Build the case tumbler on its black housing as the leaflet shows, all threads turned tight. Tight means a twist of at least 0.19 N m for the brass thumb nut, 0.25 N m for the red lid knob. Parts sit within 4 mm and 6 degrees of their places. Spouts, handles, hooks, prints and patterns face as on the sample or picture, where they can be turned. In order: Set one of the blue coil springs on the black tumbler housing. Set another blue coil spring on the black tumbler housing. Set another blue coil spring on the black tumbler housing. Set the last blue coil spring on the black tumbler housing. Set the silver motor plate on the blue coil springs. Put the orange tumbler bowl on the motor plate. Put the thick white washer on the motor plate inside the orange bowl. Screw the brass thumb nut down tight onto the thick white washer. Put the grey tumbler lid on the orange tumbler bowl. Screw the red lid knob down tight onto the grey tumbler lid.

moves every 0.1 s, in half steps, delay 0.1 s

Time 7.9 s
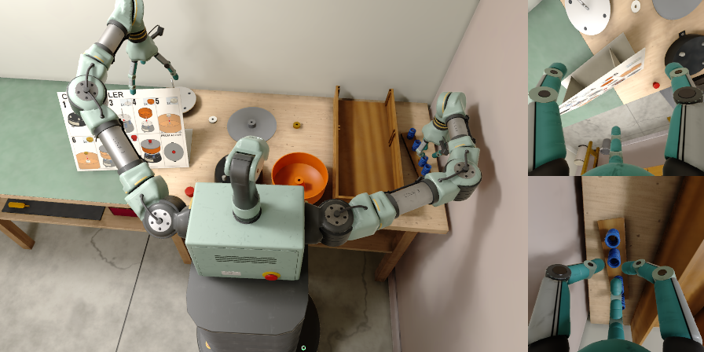C556 R641788467500600500413500548029t500472645i517510644m483510644e628728397 L404725499500600500600500495142t500582647i571459647m429459647e384685434

R498502499
hold
Rt500498501
hold
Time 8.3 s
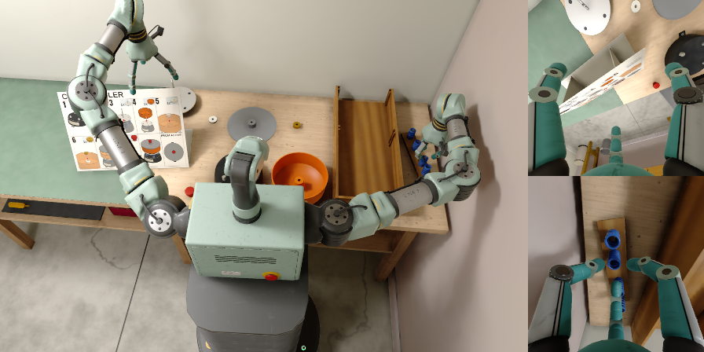C556 R641789467500600500412500548038t500473646i524514646m477514646e628728398 L404725499500600500600500495142t500582647i571459647m429459647e384685434

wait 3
R495494497 L497498495
R495492495
hold
hold
L497498497
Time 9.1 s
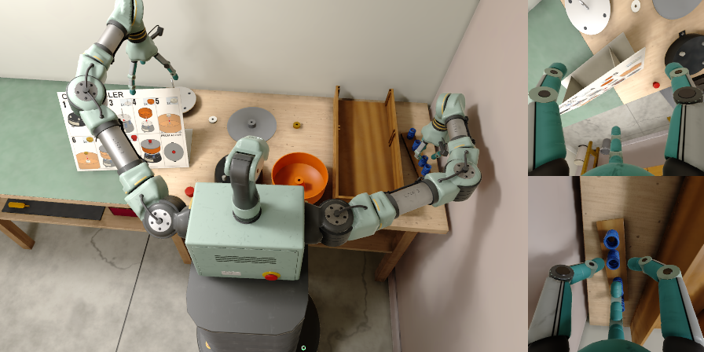C556 R640789467500600500412500548040t500472647i524514646m476514646e628728397 L404725499500600500600500495142t500582647i571459647m429459647e384685434

hold
Rt500502500i498499500m501499500
R502500499t500505499i495497499m504497499
R506506500502500499500t500502500i499500500m501499500
R506522500i499500500
R502538499
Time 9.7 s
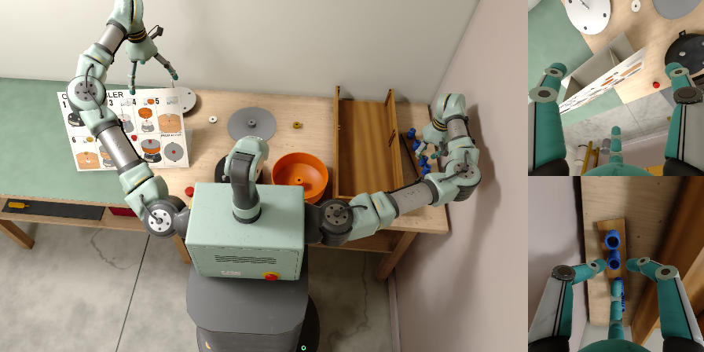C556 R641789467500600500412500548033t500476646i522512646m478512646e628729398 L404725499500600500600500495142t500582647i571459647m429459647e384685434

R499540498t500499500
R498530499
R498516499
R498506499
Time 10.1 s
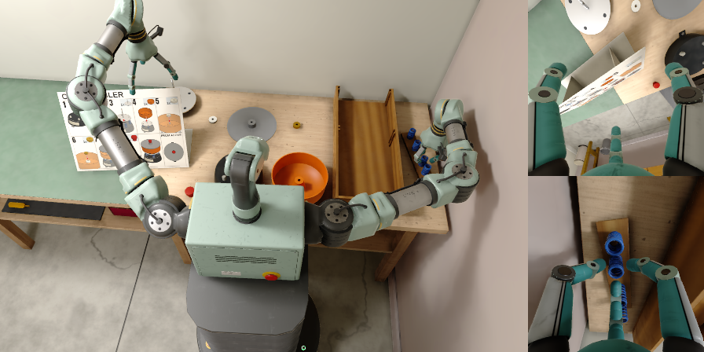C556 R642796468500600500412500548035t500474647i522513646m478513646e628731398 L404725499500600500600500495142t500582647i571459647m429459647e384685434

hold
hold
R497498497500498500500t500503500i499499500m501499500
Rt500505500i497498500m503498500
R499498498499496498500t500505500
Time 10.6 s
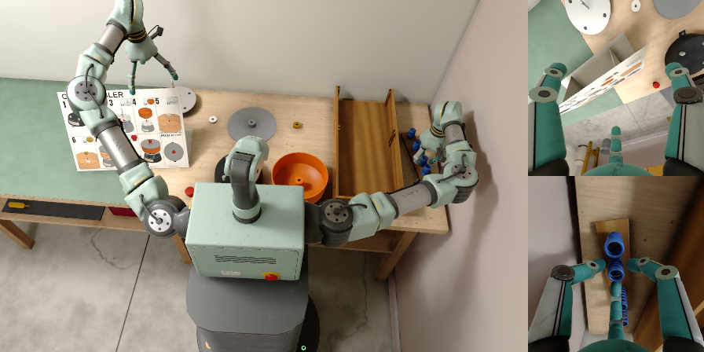C556 R642797468500600500412500548035t500475647i522513646m478513646e628732398 L404725499500600500600500495142t500582647i571459647m429459647e384685434

R499496498t500505500i497498500m504498500
R498496499500496500500t500505500i497498500m504498500
R497496497500496500500t500505500i497498500
Rt500503500i497498501m504498501
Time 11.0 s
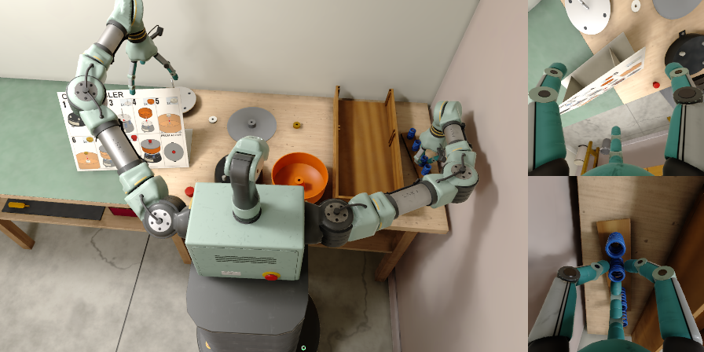C556 R642797468500600500411500546025t500481647i519511646m482511646e628732398 L404725499500600500600500495142t500582647i571459647m429459647e384685434

R498494499t500499499i501500500m504498500
R498482499500502500500m504498500
R498468499500506500500t500503499i498498499m502499499
R498444499t500508497i490495496m507496496
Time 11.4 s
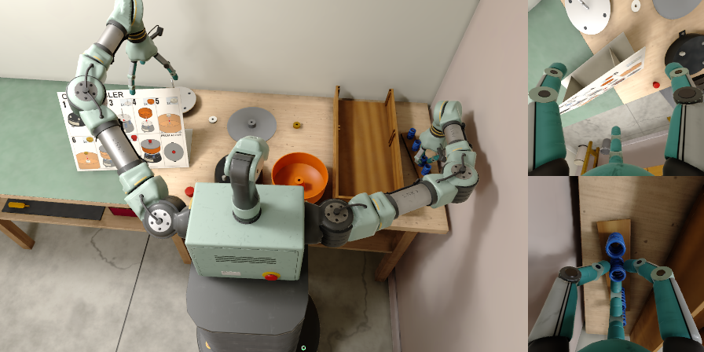C556 R642797468500600500411500545023t500481646i519511647m485509647e628731398 L404725499500600500600500495142t500582647i571459647m429459647e384685434

R495424497t500512496i485492494m511493494
R480402495i486492493m512493493
R459392492500498500500t500511495i485491492m514492492
R421400490500492500500t500512494i484490491m515491491 L497498497
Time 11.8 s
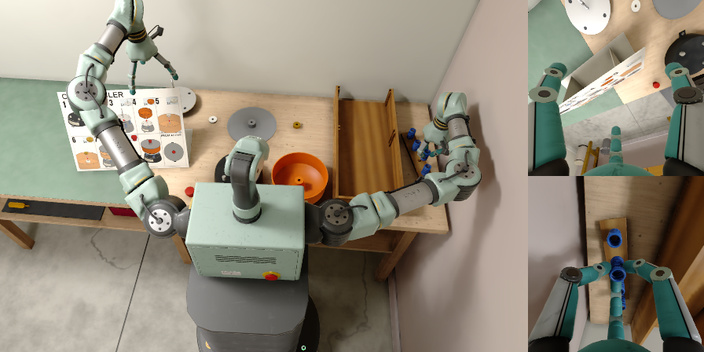C556 R641786467500600500412500548019t500484646i517510647m486508646e628727397 L404725499500600500600500495142t500582647i571459647m429459647e384685434

R386420484500486500500t500513494i483489491m516491491e500466492
R361448481500484500500e499480498
R349470478500482500500e497488505
R345486477498482501500
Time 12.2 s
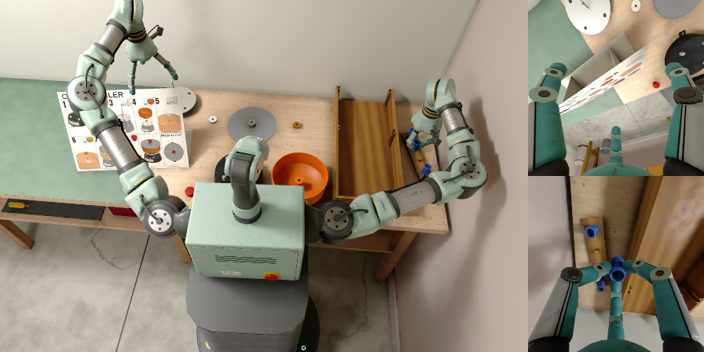C556 R624771466501600501409500542018t500484646i517510646m486508646e628722395 L404725499500600500600500495142t500582647i571459647m429459647e384685434

R343496477498482501500
R344498479499482502500
R344500479501482502500
R344500479501482502500
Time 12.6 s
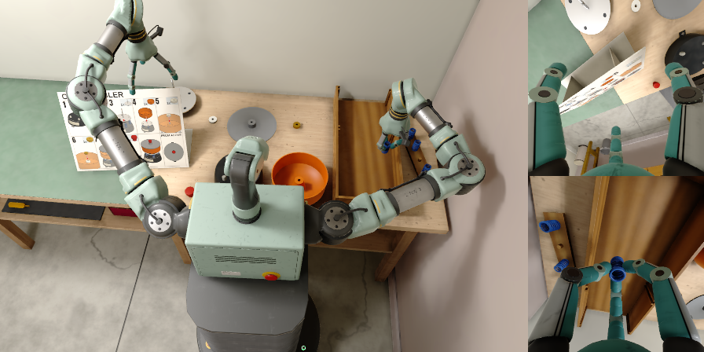C556 R598770462501600500405501532018t500484646i517510647m487508646e627721399 L404725499500600500600500495142t500582647i571459647m429459647e384685434

R343500477501482502500
R345500479499482502500e451496589
R345500479499482502500e441492596
R345500479498482501500
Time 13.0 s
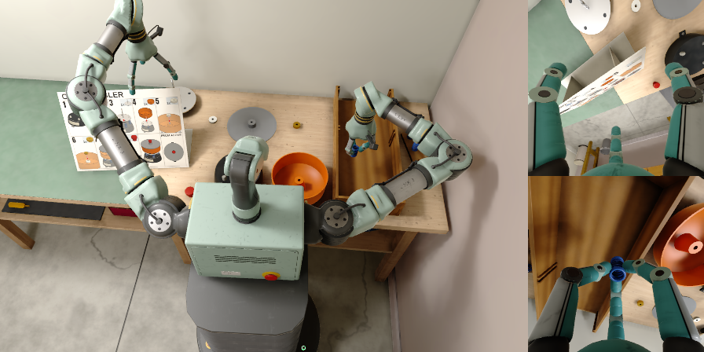C556 R570770459501600501402501521018t500484646i517510647m487508646e621721411 L404725499500600500600500495142t500582647i571459647m429459647e384685434

R345500477500482500500
R345500477501482502500
R345500479501482502500
R345500479499482502500
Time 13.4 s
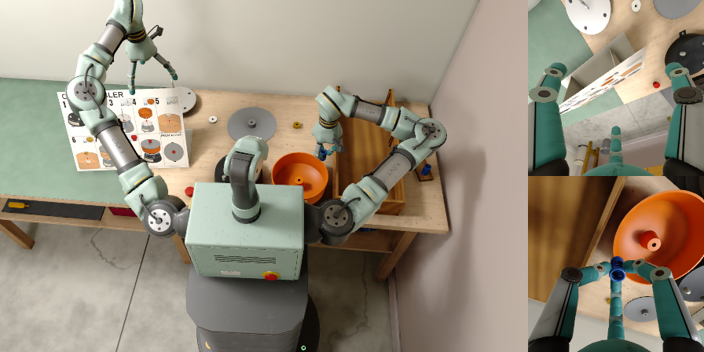C556 R543771455501600500401501510018t500484646i517510647m487508646e607720429 L404725499500600500600500495142t500582647i571459647m429459647e384685434

R347500478498482501500i483490491m515492492
R347500478501482502500
R347500478501482502500
R347500478501482502500
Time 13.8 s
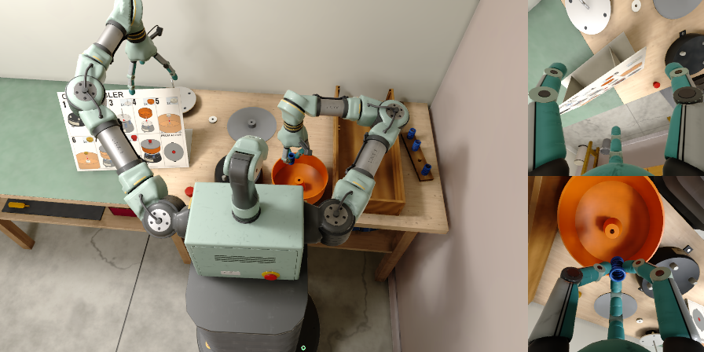C556 R516771452501600500400501499018t500484646i517510647m487508646e585721447 L403725499500600500600500495142t500582647i571459647m429459647e384684433

R347500478500482500500
R347502478500482500500
R352504479501482502500
R364510480501484502500
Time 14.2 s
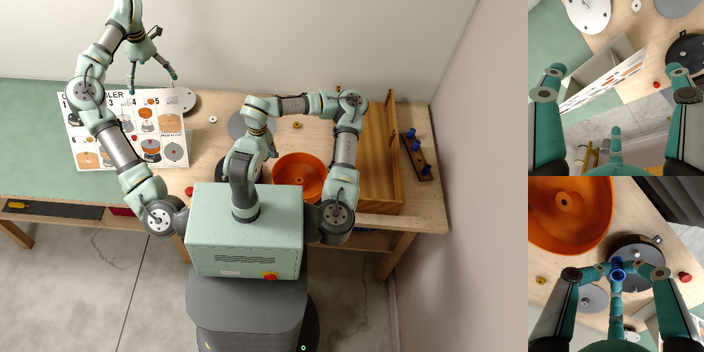C556 R489772449501600500401501488018t500484646i517510647m487508646e557720456 L403725499500600500600500495142t500582647i571459647m429459647e384684433

R381514482501486502500
R407522485501488502500
R430526487501492502500
R459526492501494502500
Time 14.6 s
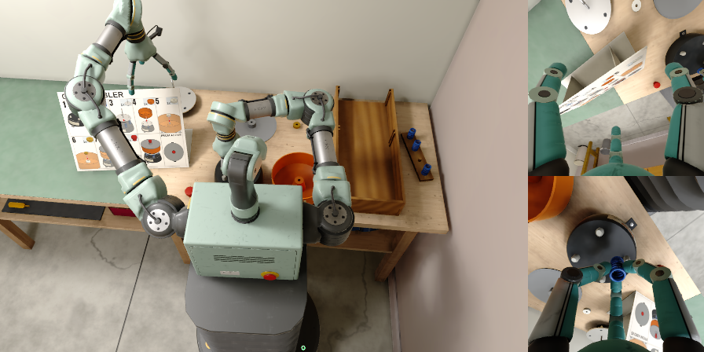C556 R466775446501600500402501480018t500484646i517510647m487508646e535721457 L403725499500600500600500495142t500582647i571459647m429459647e384684433

R478520493
R491514496
R497508497
hold
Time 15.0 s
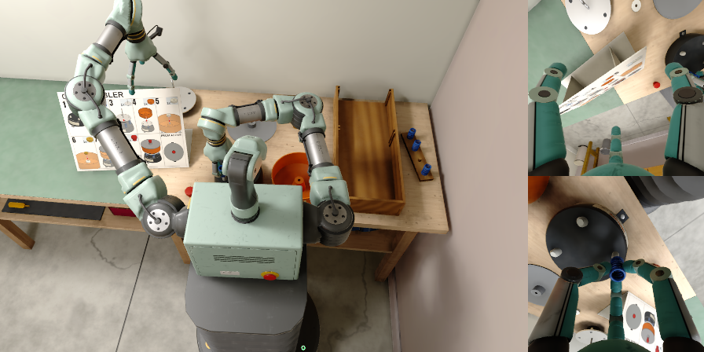C556 R460779445501600500403501477018t500484646i517510647m487508646e529724457 L403725499500600500600500495142t500582647i571459647m429459647e384684434

hold
Rt499513493
hold
hold
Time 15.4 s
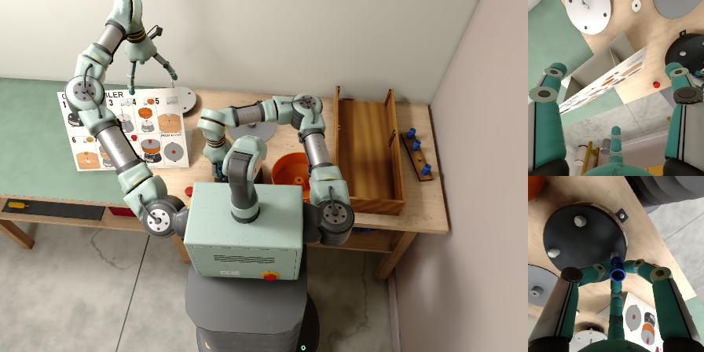C556 R460780445501600500403500477018t500484646i517510647m487508646e529725457 L403725499500600500600500495142t500582647i571459647m429459647e384684434

hold
hold
R506498498
R508498498t499513494i482490490
hold
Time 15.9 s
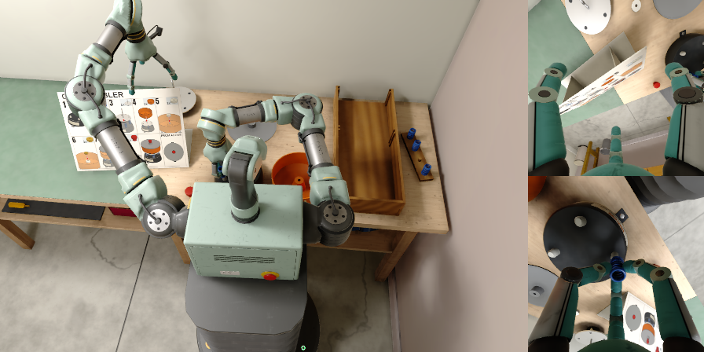C556 R460780445500600500403500477018t500485646i517510647m487509646e529725457 L403725499500600500600500495142t500582647i571459647m429459647e384684434

hold
hold
R504500499
R506504500
R506506500
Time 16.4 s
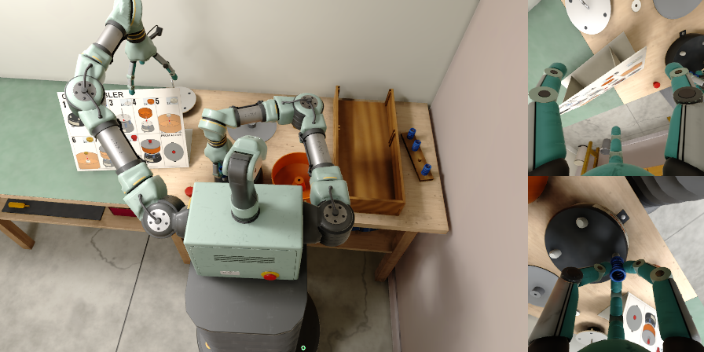C556 R461780445500600500403500477018t500485646i516511647m486509646e530725457 L403725499500600500600500495142t500582647i571459647m429459647e384684434

R504510499
R503520497
R501532498
R501530498
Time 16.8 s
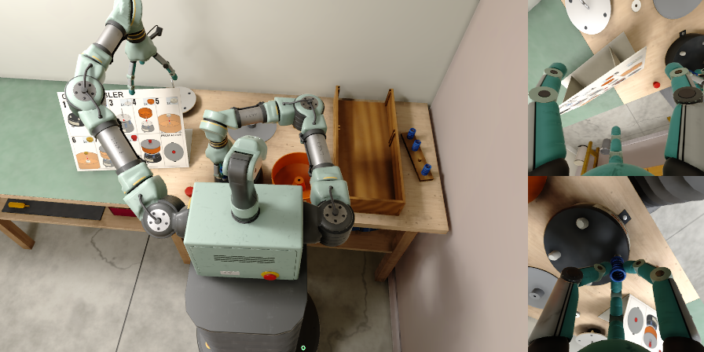C556 R462782445501600500403500477018t500485646i516511647m486509646e530727457 L403725499500600500600500495142t500582647i571459647m429459647e384684434

R502518499
hold
hold
hold
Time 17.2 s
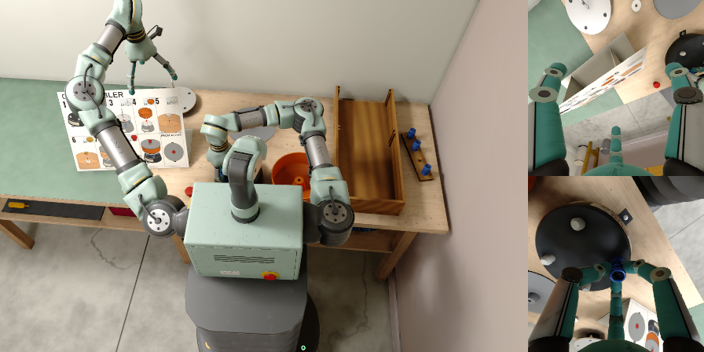C556 R461786446500600500403500477018t500485646i516511646m486508646e530729457 L403725499500600500600500495142t500582647i571459647m429459647e384684434

Rt499510495i487492493m512494494
R503500497500498500500t500503498i495497498m504498498
Rt500499500i501500500m499500500
R503498497500496500500t500498500i502501500m498501500
